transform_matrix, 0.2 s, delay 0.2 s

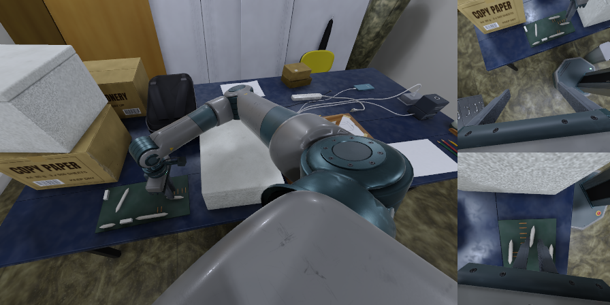R 474 -92 824, -1 0 -100, -73 68 1, 21. L 373 415 1113, 21 -22 -95, -71 -70 0, 128. Base. Head -45 52. Camera 108 -51 1450, 44 -44 -78, -70 -71 0
right matrix: -0.685 -0.729 -0.007 0.474 -0.729 0.685 0.001 -0.092 0.004 0.006 -1.000 0.824; gripper: 0.021
left matrix: 0.670 -0.712 0.210 0.373 -0.679 -0.702 -0.216 0.415 0.301 0.002 -0.954 1.113; gripper: 0.128
base: 0.000 0.000 0.000
head: -0.779 0.901

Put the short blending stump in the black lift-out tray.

right matrix: -0.682 -0.731 -0.004 0.474 -0.731 0.682 0.004 -0.093 0.000 0.005 -1.000 0.821
left matrix: 0.670 -0.712 0.211 0.373 -0.679 -0.702 -0.215 0.415 0.301 0.001 -0.954 1.113
head: -0.776 0.899
